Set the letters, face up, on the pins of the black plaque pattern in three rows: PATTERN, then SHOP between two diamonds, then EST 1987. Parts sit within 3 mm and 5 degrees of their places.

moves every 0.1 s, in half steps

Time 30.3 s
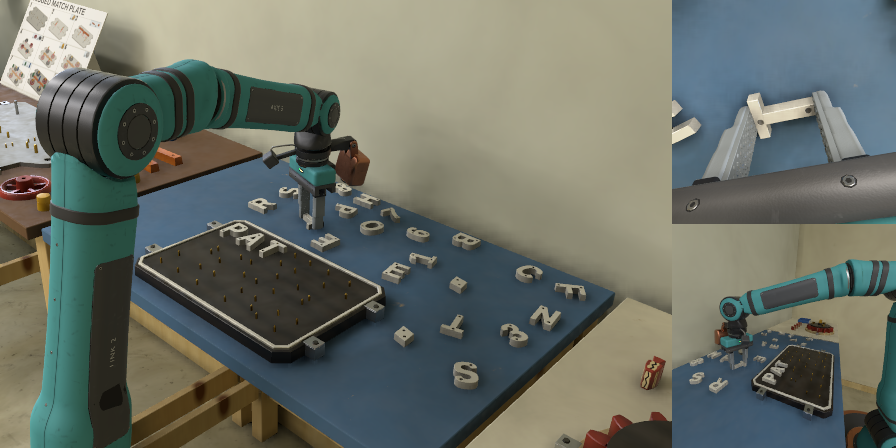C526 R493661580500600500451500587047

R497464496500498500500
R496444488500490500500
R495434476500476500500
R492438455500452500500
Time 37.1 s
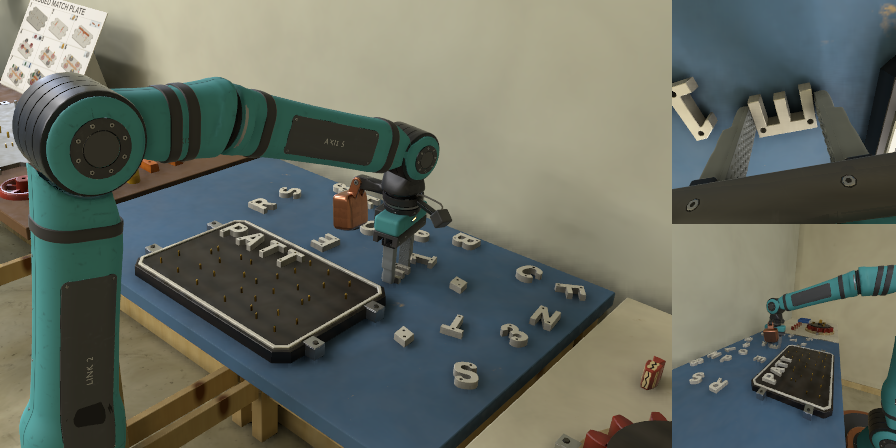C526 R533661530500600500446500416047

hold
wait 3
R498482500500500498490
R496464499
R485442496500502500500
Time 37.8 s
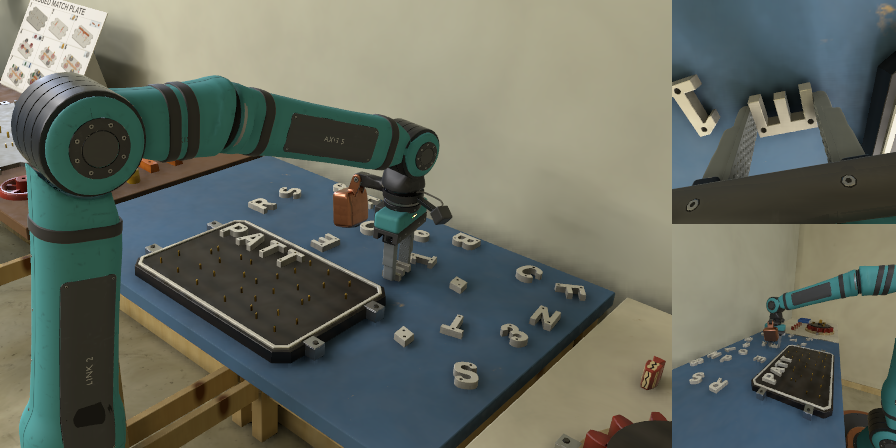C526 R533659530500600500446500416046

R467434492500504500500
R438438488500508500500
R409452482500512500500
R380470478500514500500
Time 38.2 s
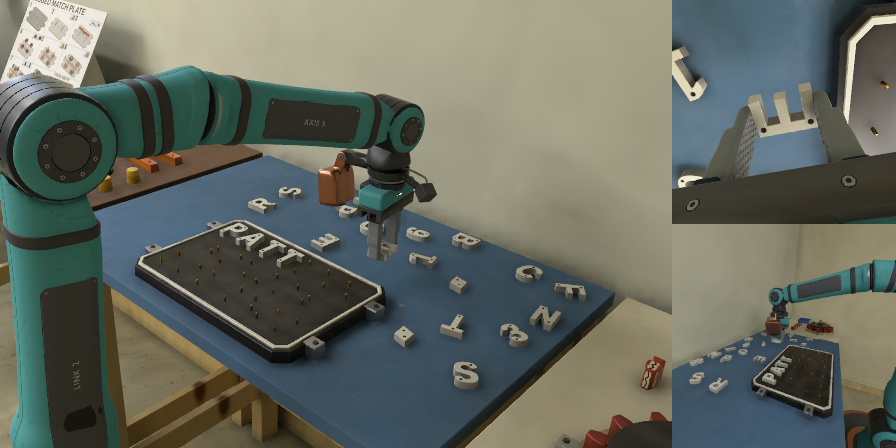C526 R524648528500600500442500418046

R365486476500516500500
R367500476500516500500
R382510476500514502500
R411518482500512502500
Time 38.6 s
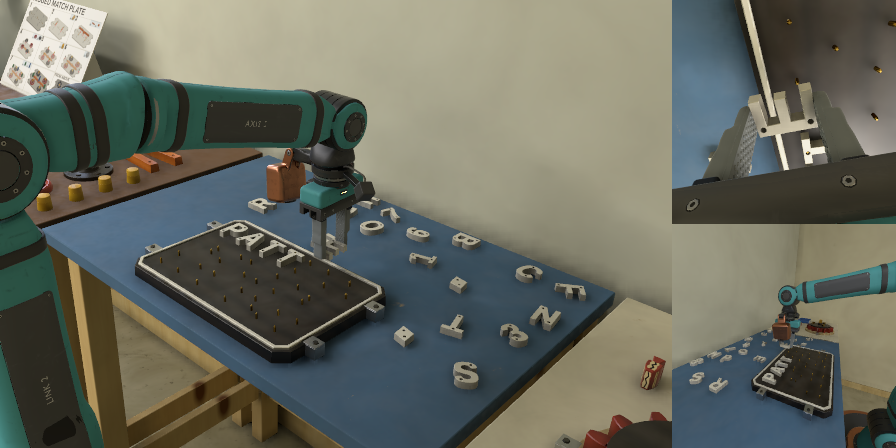C526 R501648524501600500435500424046

R440518488
R469512494
hold
hold
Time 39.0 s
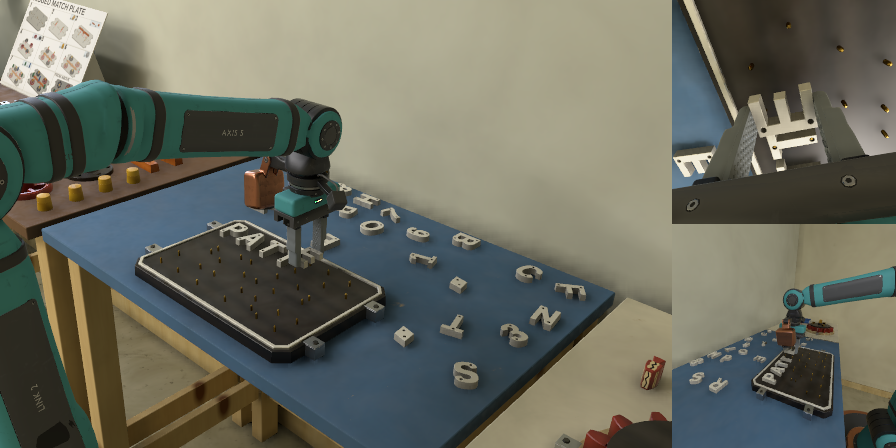C526 R493650522500600500432500426046

hold
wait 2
R502498498
hold
hold
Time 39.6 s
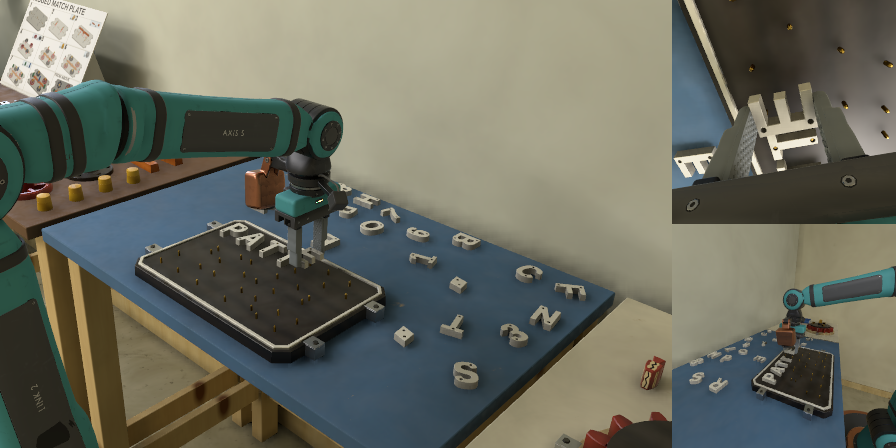C526 R493650522500600500433500426046

hold
R498504500
R496512503500502500500
R496518503
R498518500
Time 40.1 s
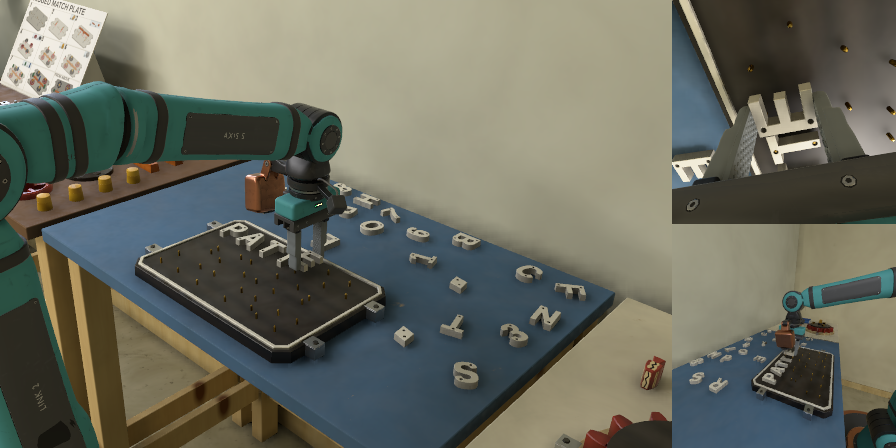C526 R493653523500600500432500427046

R500516498
R500514498
R498512498
R498508498502500500511
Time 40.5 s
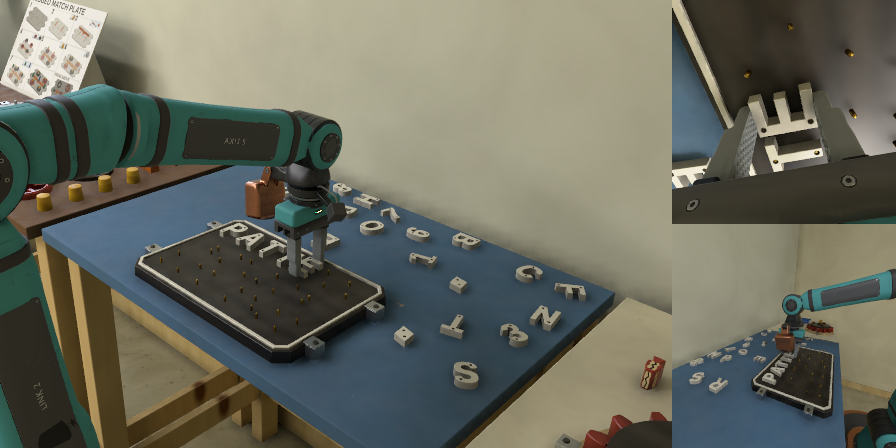C526 R493656523500600500432500427046

hold
hold
hold
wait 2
R500482498
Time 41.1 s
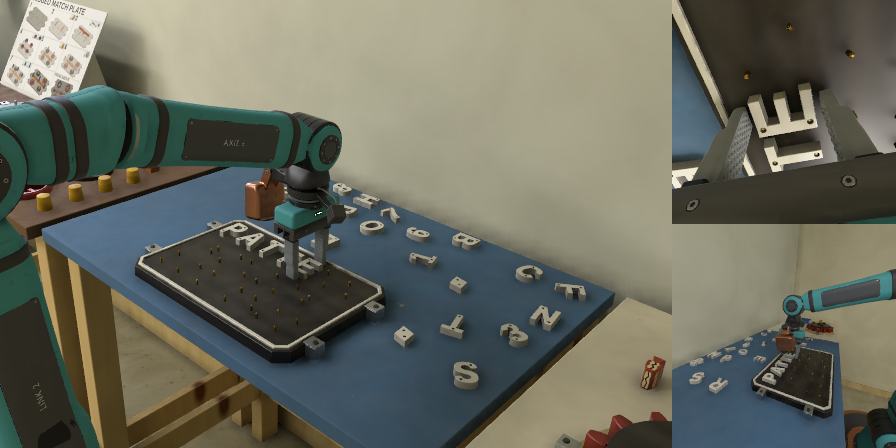C526 R493656523500600500432500427057

R498468500500498500500
R495458511500492500500
R489460526500484500500
R479468553500466500500
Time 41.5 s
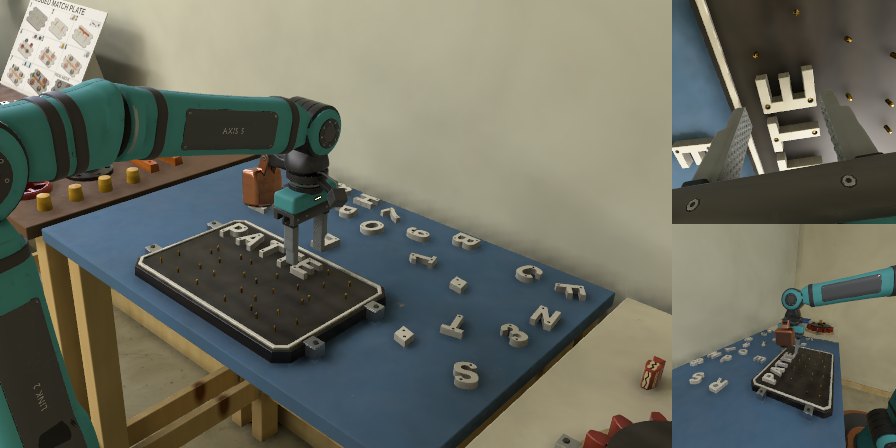C526 R492650525500600500435500424057

R468478579500448500500
R460488604500432500500
R454494619500424500500
R449498628500418500500
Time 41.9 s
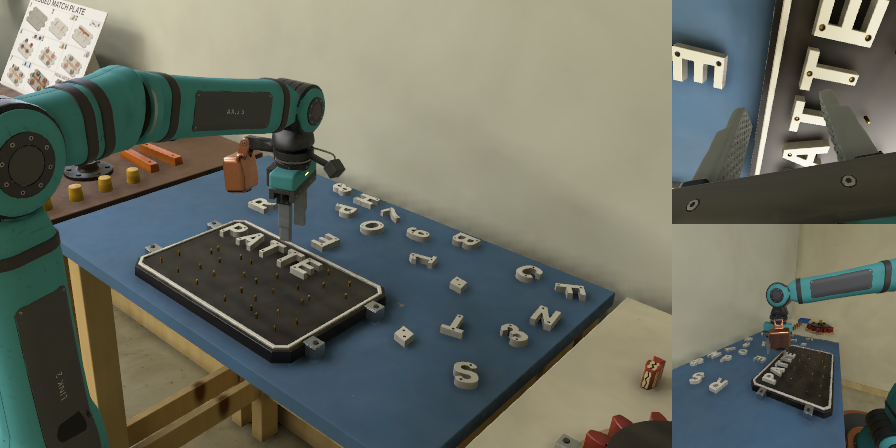C526 R485647545500600500474500403057

R447500630500416500500
R448498632500414500500
R450498632502416500500
R450498632502416502500
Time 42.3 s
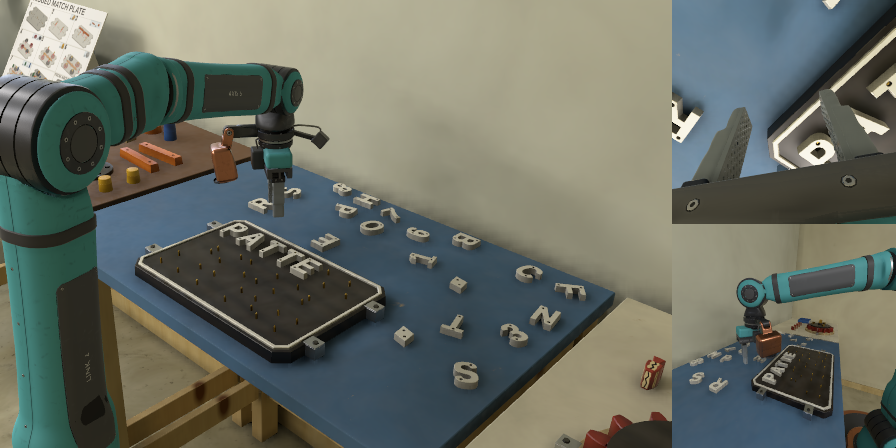C526 R476647569501600500527499404057

R451500628500418502500
R454506619500422502500
R460516604500432500500
R470522577502450500500
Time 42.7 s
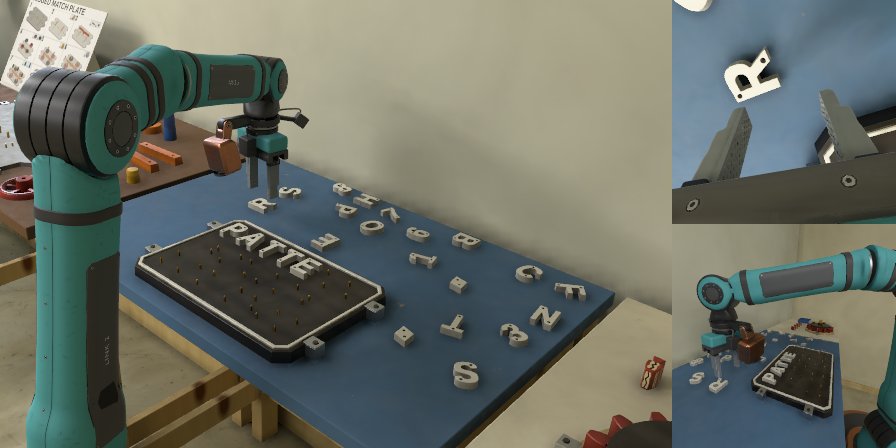C526 R468649590500600499568499426057

R481524549502468500500
R491516523502484500500
hold
R498500500
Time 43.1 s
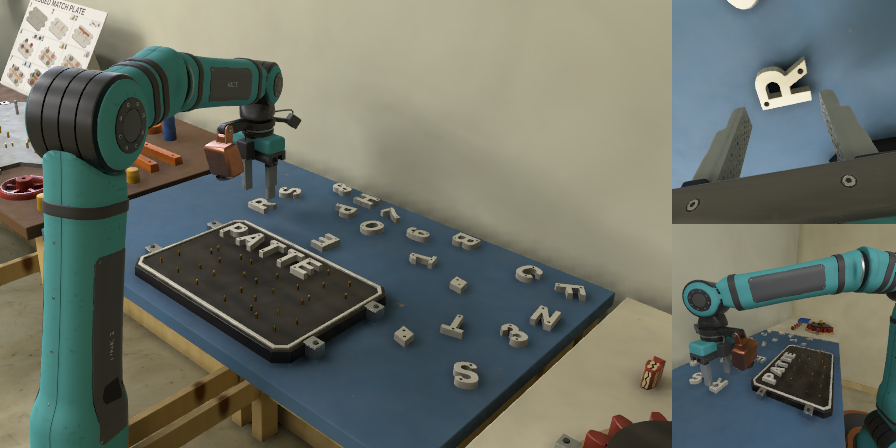C526 R466653595500600500575499434057

hold
hold
R500512498
R501526496
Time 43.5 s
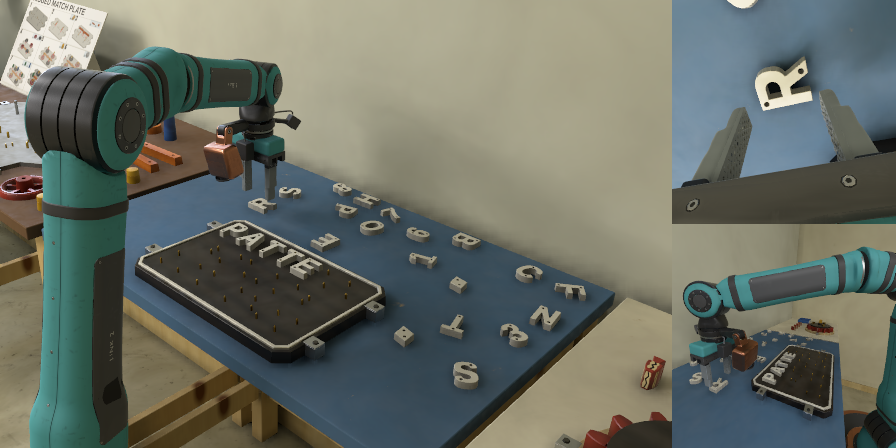C526 R466654595500600500575500434057

R501538496
R499538496
R500528498
R500516498
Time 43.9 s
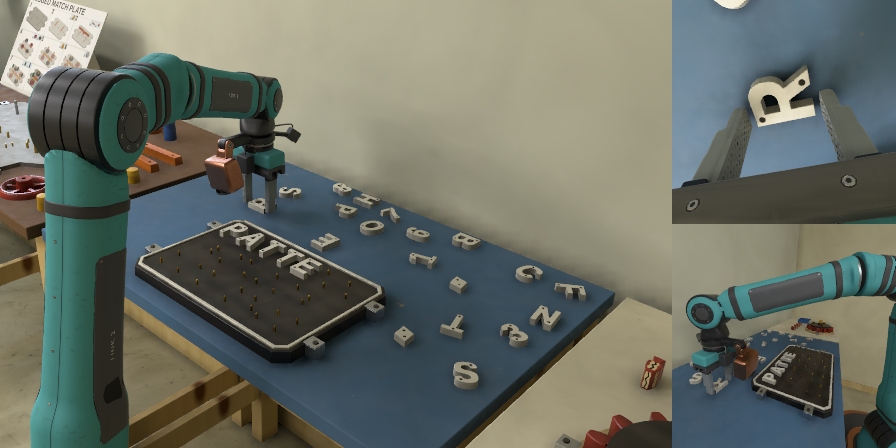C526 R466660594500600500575500434057

R500506498
hold
hold
R500498498500500500482
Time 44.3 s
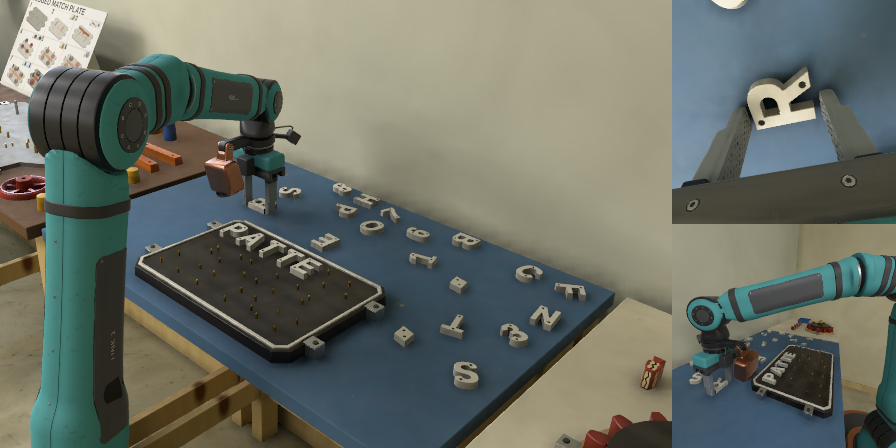C526 R466661594500600500575500434057

hold
hold
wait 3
R500482498500500500490
R499464496
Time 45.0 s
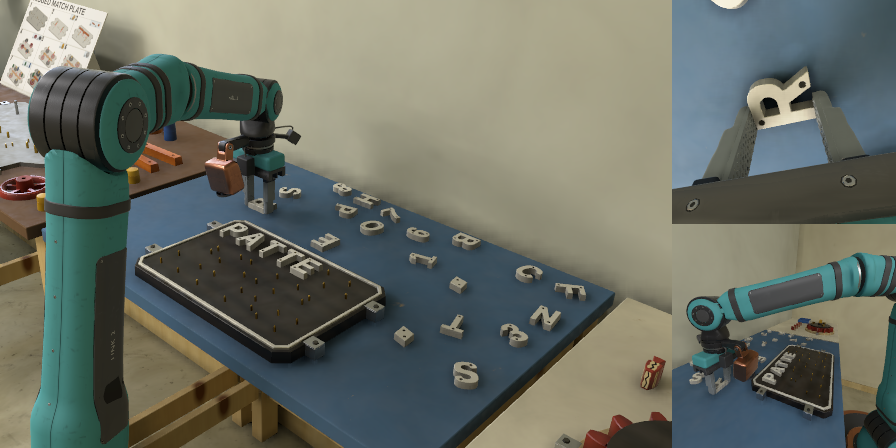C526 R466661594500600500575500434047

R504442487500506500500
R512434470500516500500
R526438440500534500500
R538452410500552500500
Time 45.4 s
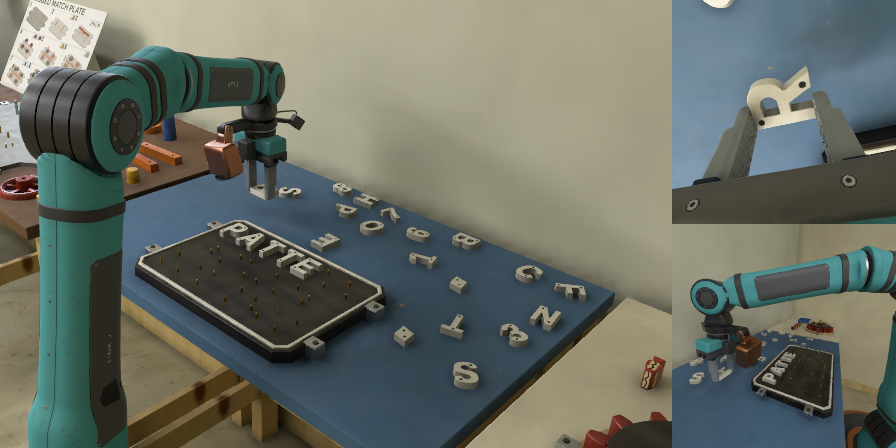C526 R468650590500600500568500427047

R550472382500568500500
R556486365500578500500
R561496356500582500500
R561498356500584500500
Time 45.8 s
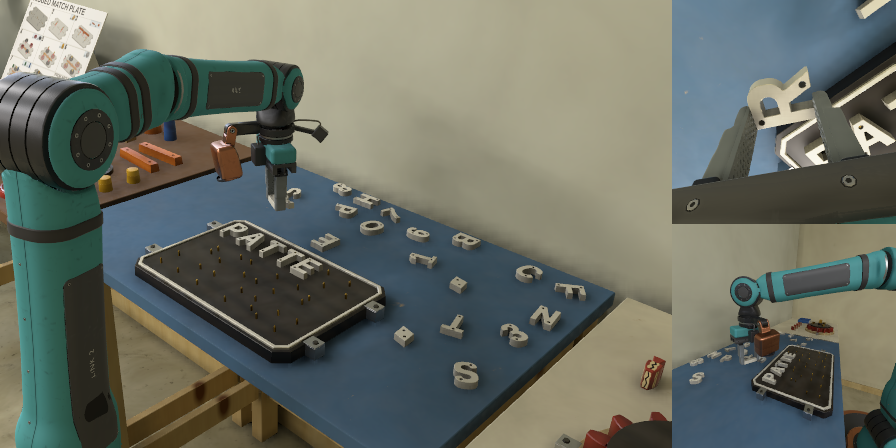C526 R478647567500600500529500404047

R563498356500584500500
R561498356500584500500
R563498354498584498500
R561498356498582498500
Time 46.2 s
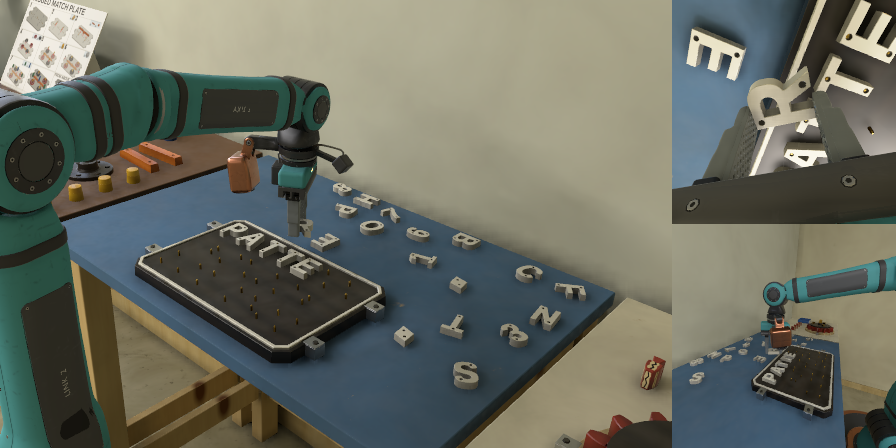C526 R489647541499600501476501403047

R556504367498576498500
R548510382498568500500
R536516412498550498500
R524516442500534498500
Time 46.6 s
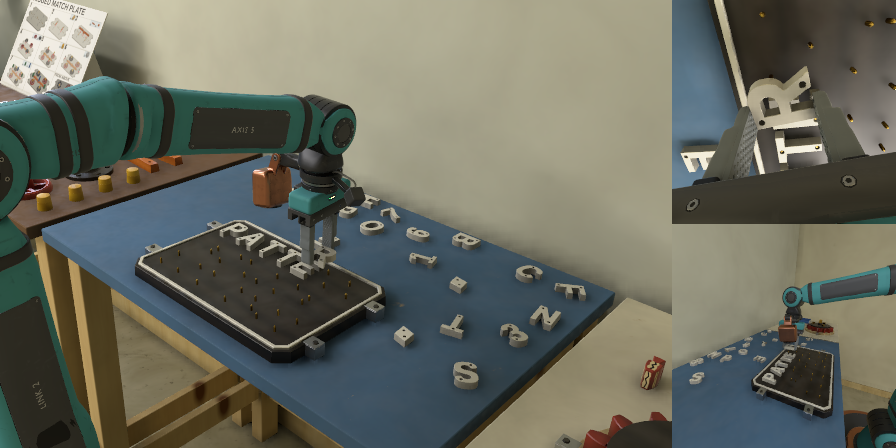C526 R498649520499600500438500422047

R512512472500516498500
hold
hold
hold
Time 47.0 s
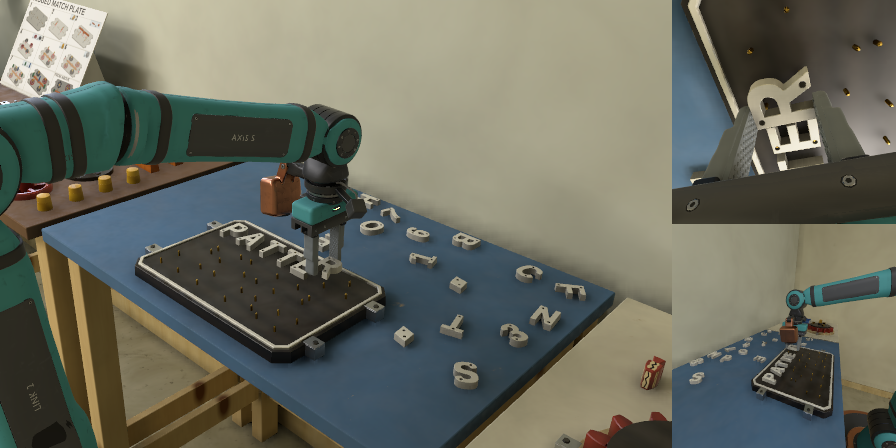C526 R500651516500600500432500427047

R496504501500500500500
R496510501
R496516501
R498516498
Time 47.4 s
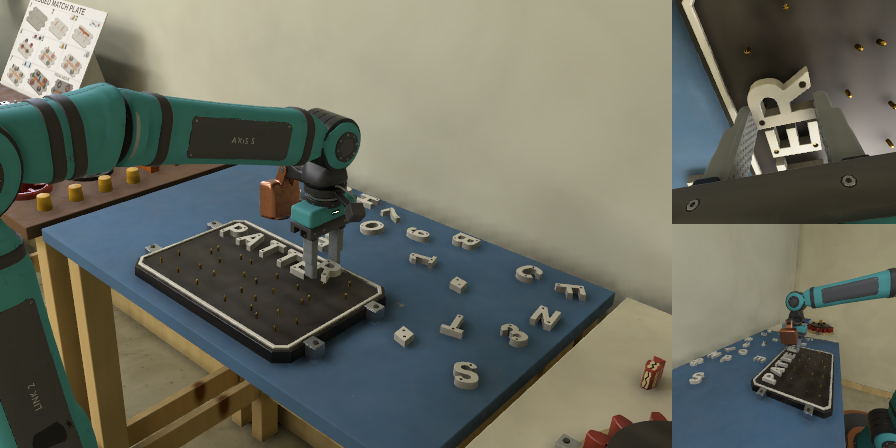C526 R500653517500600500432500427047

R498516498
R498514498
R498512500
R498508500500500500511
